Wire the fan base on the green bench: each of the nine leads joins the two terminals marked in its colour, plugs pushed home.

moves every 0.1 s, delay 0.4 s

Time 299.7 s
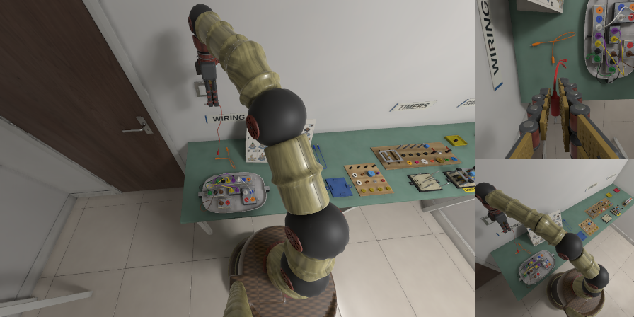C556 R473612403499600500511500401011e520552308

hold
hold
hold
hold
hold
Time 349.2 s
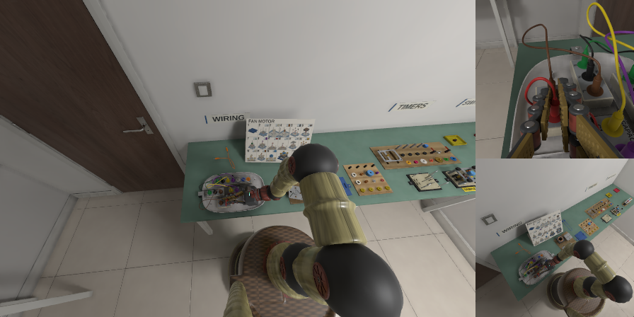C556 R485717325411546498498500600010e547584303

R501505500500500499510
R501506500500500499506
hold
hold
hold
hold
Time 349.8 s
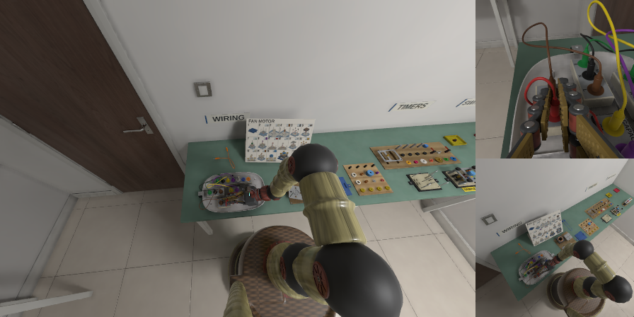C556 R485718325411546498498500600010e547584304

hold
hold
hold
hold
hold
hold
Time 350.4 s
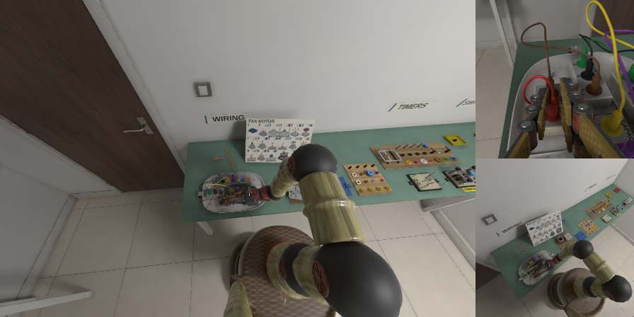C556 R485718326411545499498499600016e547584304

hold
R501502498
R501497498
R501495498
Re498492508
hold
hold
R501498499500500500484
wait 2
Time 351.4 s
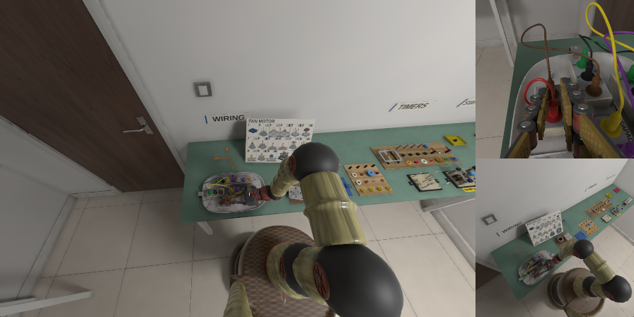C556 R485717325412547499498500600016e548582302

hold
hold
hold
hold
hold
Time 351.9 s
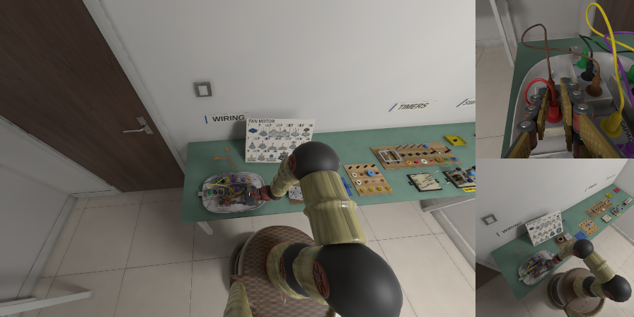C556 R485717325412547499498500600015e547582303

hold
hold
hold
hold
R501499500
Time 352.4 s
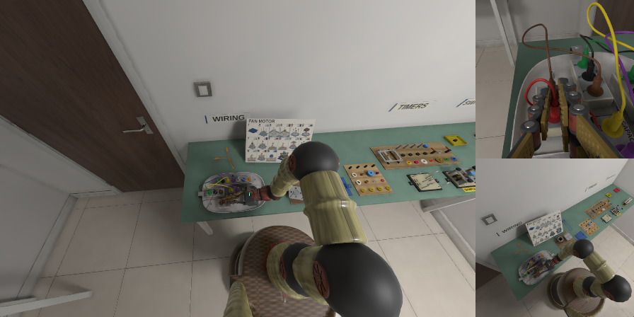C556 R485717324412547498498500600010e547582303

R501501500
R501504500
R501506500
R501508500
Re500506509
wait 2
R501503500
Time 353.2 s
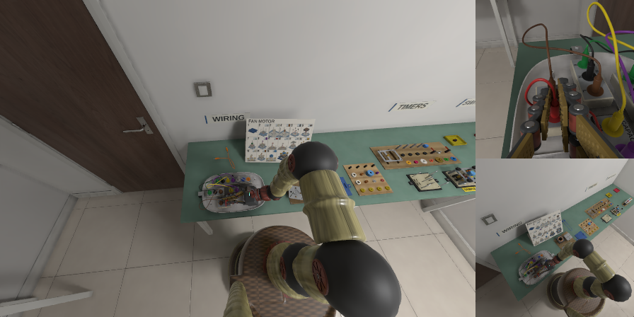C556 R485717325411546498498500600010e547583304

R501498499
hold
R502497499
hold
hold
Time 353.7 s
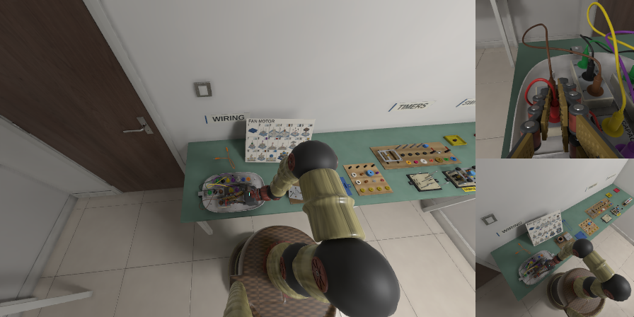C556 R485717325411546498498500600010e547583305

R502497499501500500510
R502498500501500500508
R502498500500500500500
hold
hold
hold
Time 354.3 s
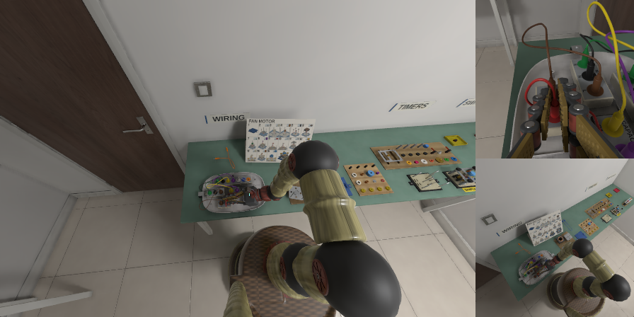C556 R486717324412547499498500600010e548582303

hold
hold
hold
hold
hold
hold
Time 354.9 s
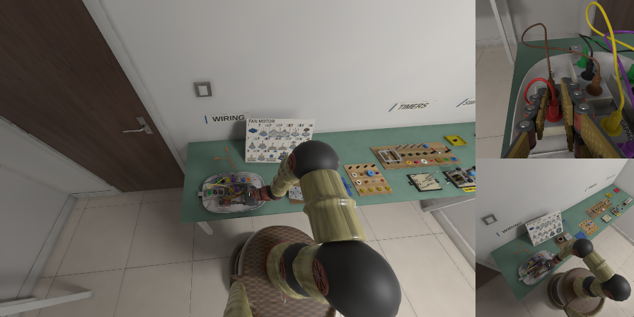C556 R486717324412547498498500600018e548582304

R502498499500499499500
R504496499500496498500
R506495500500494497500
R506496501501494497500
R505497501501496497500
hold
R501498499500499500500
hold
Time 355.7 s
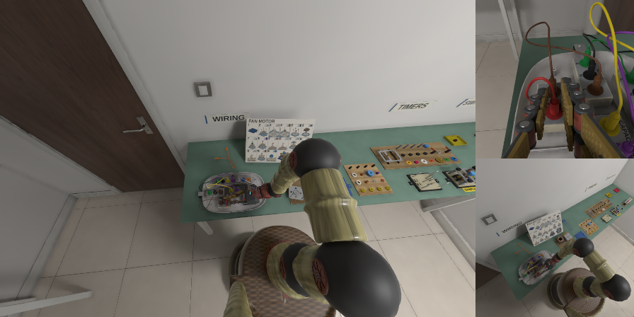C556 R487716325413550493492500600018e548580304

hold
R501499499500500500483
hold
R501498499
hold
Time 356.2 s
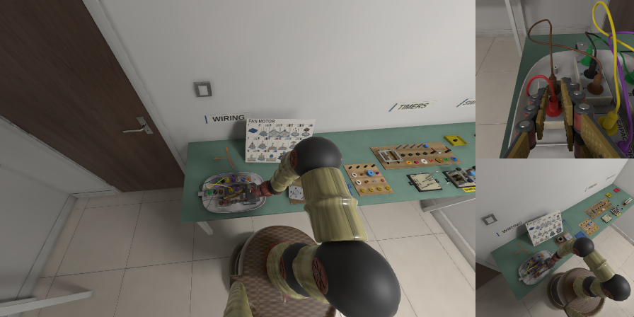C556 R488716325415551491489500599018e548579304

hold
hold
hold
hold
hold
hold
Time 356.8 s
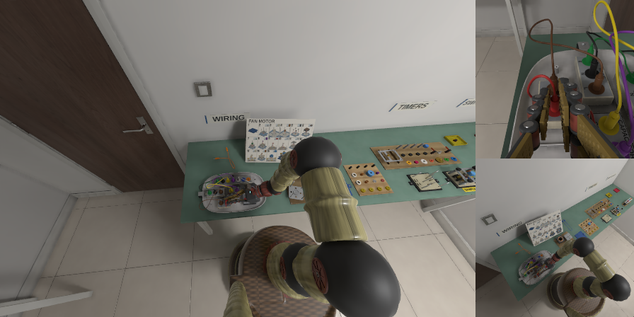C556 R488716325415551491489500599011e548579304

hold
hold
R501499501
R501500500
R500502500
R500504500
R499505500
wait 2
